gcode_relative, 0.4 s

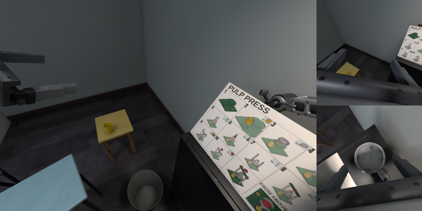R 465 -554 62, 41 -5 -91, -12 -99 0, 110. L 425 149 424, 69 -61 -39, -72 -63 -30, 110. Base. Head -12 42. Camera 122 -18 560, 73 -16 -66, -21 -98 0

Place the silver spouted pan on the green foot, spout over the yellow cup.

T1 G91 G1 X1.4 Y0.0 Z-5.6
